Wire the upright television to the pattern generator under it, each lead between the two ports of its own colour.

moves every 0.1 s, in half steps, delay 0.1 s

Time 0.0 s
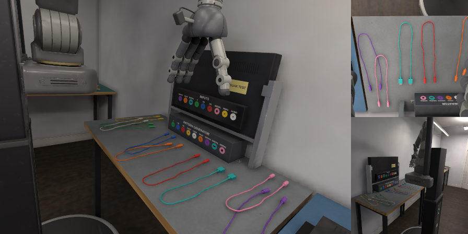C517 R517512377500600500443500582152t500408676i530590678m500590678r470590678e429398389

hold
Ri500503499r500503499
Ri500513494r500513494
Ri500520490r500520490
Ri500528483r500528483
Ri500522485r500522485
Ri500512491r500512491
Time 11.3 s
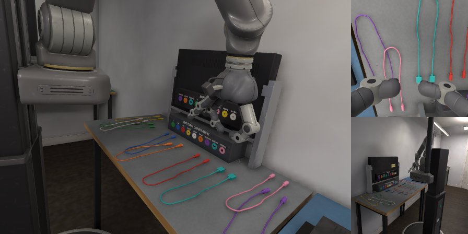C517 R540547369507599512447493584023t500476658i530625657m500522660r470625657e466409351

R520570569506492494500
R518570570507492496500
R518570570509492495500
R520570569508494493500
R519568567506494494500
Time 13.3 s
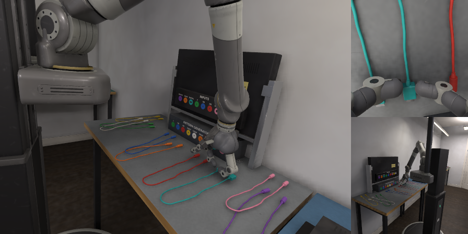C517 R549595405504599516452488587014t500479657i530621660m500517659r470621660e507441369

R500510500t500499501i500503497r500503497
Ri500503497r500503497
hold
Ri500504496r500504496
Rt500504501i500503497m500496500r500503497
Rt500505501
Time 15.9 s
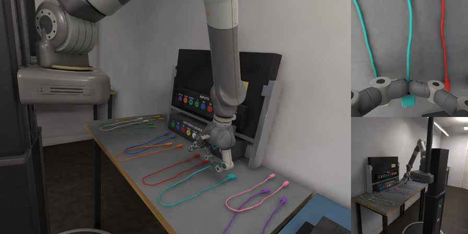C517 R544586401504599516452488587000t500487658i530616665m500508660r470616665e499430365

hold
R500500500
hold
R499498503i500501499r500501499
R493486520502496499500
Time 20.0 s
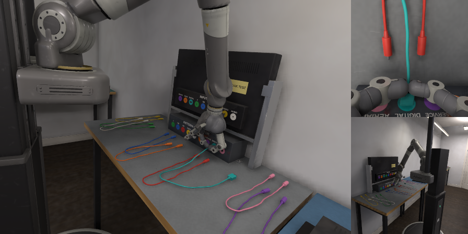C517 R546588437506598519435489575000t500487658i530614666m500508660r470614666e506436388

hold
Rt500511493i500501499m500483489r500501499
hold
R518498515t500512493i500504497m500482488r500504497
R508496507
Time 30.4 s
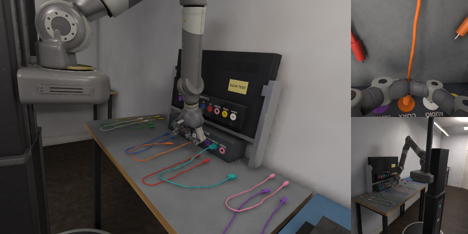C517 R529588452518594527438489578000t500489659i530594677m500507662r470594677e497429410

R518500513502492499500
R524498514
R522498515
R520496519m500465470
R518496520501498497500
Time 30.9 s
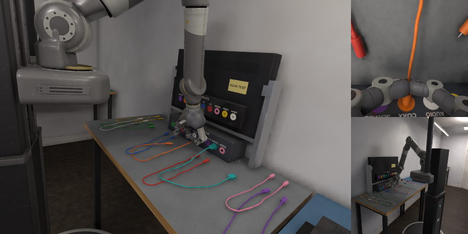C517 R531588453516595528436489576000t500489658i530594677m500507662r470594677e499430408

hold
hold
R511498512
R503498505
R497498502
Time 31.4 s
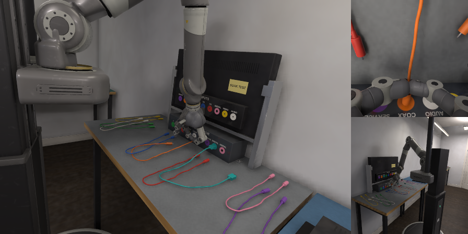C517 R530588453517595528436489576000t500489658i530594677m500507662r470594677e498429408

R495500498
R495500496
Rt500520486i500498501m500468474r500498501
Rt500518487m500470476
Rt500520485i500499500m500467473r500499500
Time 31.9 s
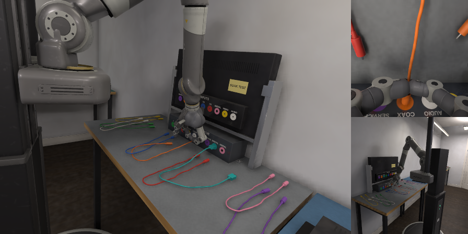C517 R530588453517594528435489575000t500489659i530594677m500507662r470594677e498429408

Rt500521484i500501499m500467471r500501499
Rt500515489i500509495m500475480r500509495
Rt500502496i500517491m500494492r500517491
Rt500493500i500524486m500508498r500524486
Rt500492499i500519488m500511498r500519488
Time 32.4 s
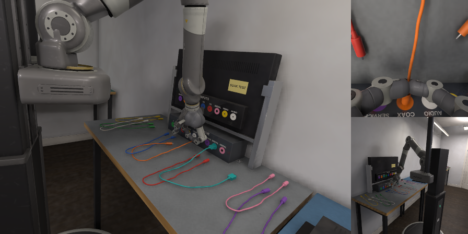C517 R530588453517594528435489575000t500488658i530604671m500507661r470604671e498429408

Rt500491500i500513490m500512500r500513490
Rt500496500i500509493m500506501r500509493
Rm500501501
hold
R501500502m500499500
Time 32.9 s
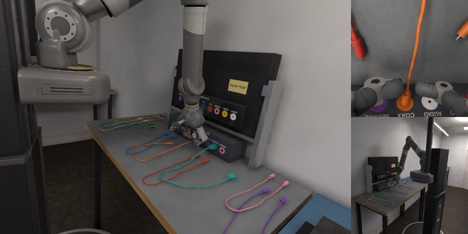C517 R530588452517594528435489575013t500480658i530625657m500517660r470625657e498429408

R500496500
R492482490
R480466481t500498500m500502500
R465450474
R451444477
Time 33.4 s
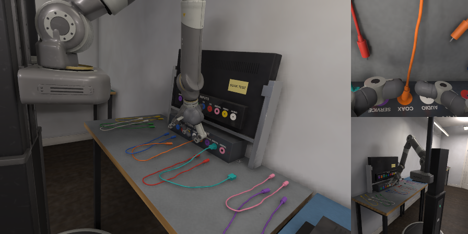C517 R527582450517594528435489575015t500480658i530625657m500518660r470625657e495425406

R445450512499496503500
R444460552498492505500
R445474574498490505500
R443488579498488505500
R443500579498490505500
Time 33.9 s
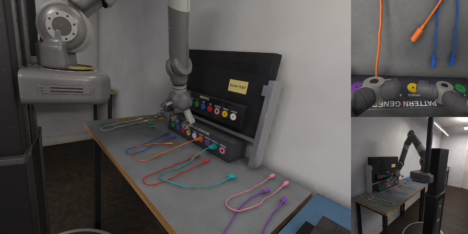C517 R510571462512595528430488571017t500479658i530625657m500519660r470625657e482414410

R445514578498490505500
R449532574499490503500
R455546564499492503500
R465546549499494503500
R476536531501496502500
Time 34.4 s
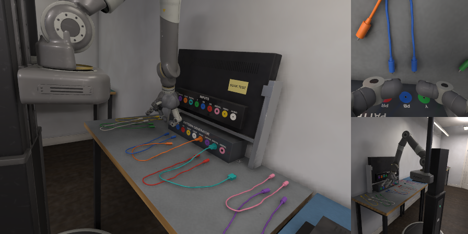C517 R497580480507596527425487565017t500479658i530625657m500519660r470625657e480421430

R488518516501498502500
R497506504
hold
hold
R495526491
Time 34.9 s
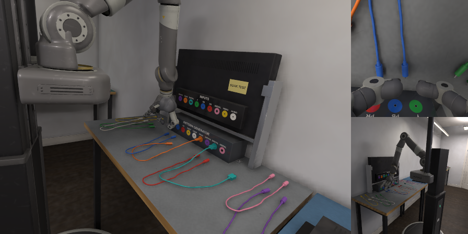C517 R495583482506596528425486564017t500479658i530625657m500519660r470625657e480423432

R490552483
R490558485500502500500
R495548491
R496534497
R499522498e511520508
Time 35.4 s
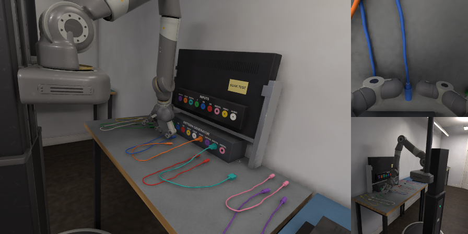C517 R493595480506596528425486565017t500479658i530625657m500519660r470625657e484431439

R500510500
hold
hold
Rt500505501m500495500
hold
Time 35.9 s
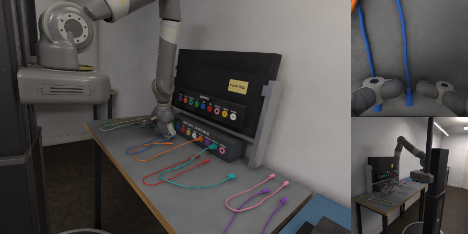C517 R493597480507596528425486565016t500479657i530625657m500519660r470625657e484434440

Rm500495500
R498504501t500504500m500495500
R497504502t500504500m500495500
Rt500504500m500495500
Rt500505500m500495500
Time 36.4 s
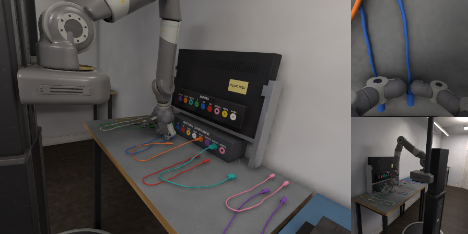C517 R494597479507596527425487565003t500484658i530625657m500510660r470625657e484434440

Rm500495500
Rt500505500m500494500
Rt500505499
Rt500500499m500499499
Rt500509494i500498502m500486490r500498502
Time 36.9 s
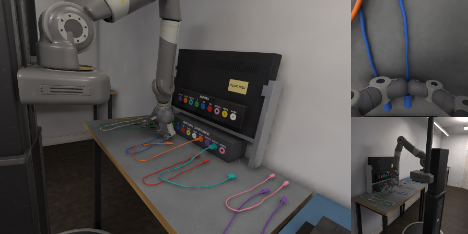C517 R494597480507596528425486565000t500486659i530625657m500506661r470625657e484434440

Rt500517488i500495504m500474480r500495504
Rt500523484i500492507m500467471r500492507
R497496499i500492506m500467472r500492506
R496482497i500492506r500492506
R488468491t500521486i500492506m500469474r500492506
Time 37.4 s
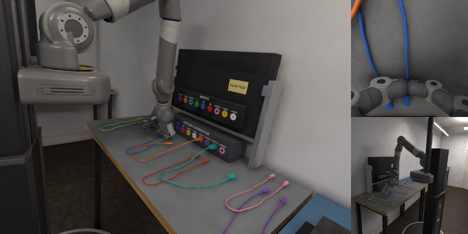C517 R493596480506596528425486565000t500487658i530616664m500505661r470616664e484434440

R474458478t500518488i500492505m500472479r500492505
R471454477t500515490i500492505m500476483r500492505
R481454486t500512492i500492505m500481487r500492505
R492466493500500500500t500513491i500492505m500478485r500492505
R497484499t500513492i500492504m500480486r500492504
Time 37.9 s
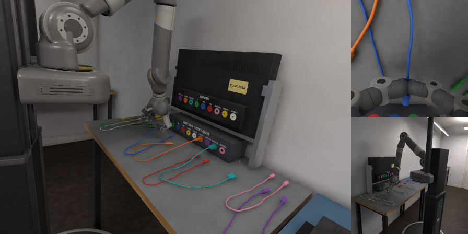C517 R488584475507596528425486565000t500487659i530603673m500506661r470603673e477422433

Rt500512492i500496502r500496502
Rt500512493i500498501m500482488r500498501
Ri500498501r500498501
Ri500498500r500498500
Ri500499500r500499500
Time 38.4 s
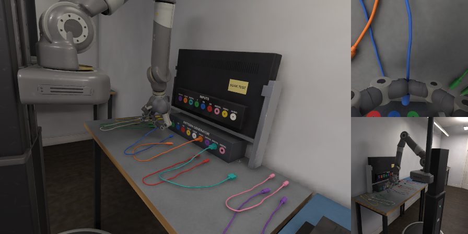C517 R488584475506596528425486565000t500487659i530597676m500506661r470597676e477421433

R504496503501504497500i500499500r500499500
R508490507502512495500i500498501r500498501
R512492514504520491500
R520502519505524488500t500513492m500480486
R523516521502518492500t500515490m500477483
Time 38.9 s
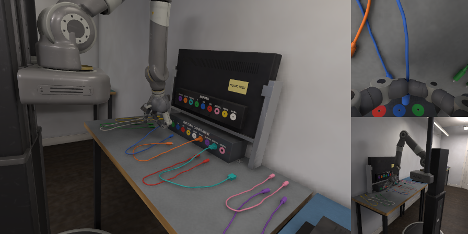C517 R491583478516594529434488574000t500487659i530595676m500506661r470595676e470421439

R525530520500508496500t500517488m500474480
R518530513i500499500r500499500
R507514505t500513491i500496501m500479485r500496501
R503502501t500511493i500498501m500481488r500498501
R500500500502500499500
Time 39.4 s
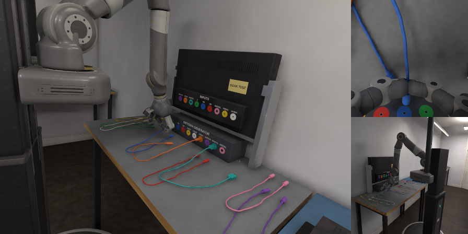C517 R495588481519594528436490576000t500487659i530592677m500506661r470592677e471426444

R500500500i500502499m500481487r500502499
Rt500512492
hold
hold
hold
R508498507
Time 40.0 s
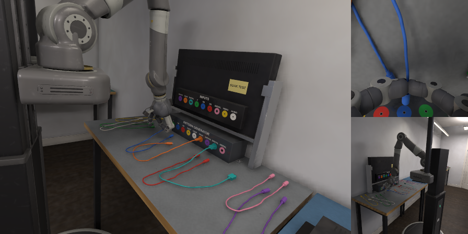C517 R495588481519594529436489576000t500487659i530594676m500506661r470594676e471426444

R517496511501502497500
R523498517
R524500519
R520502516
R512504509
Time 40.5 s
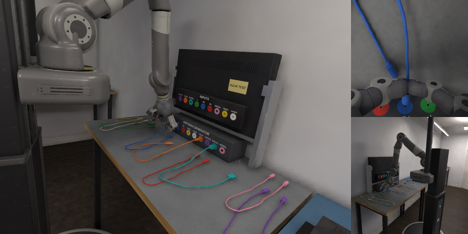C517 R500587485520594529437490577000t500487659i530594676m500506661r470594676e472427445

R509502509
R508500507
R510500506
R512498509t500513492m500480486
Rt500515490i500501500m500476483r500501500
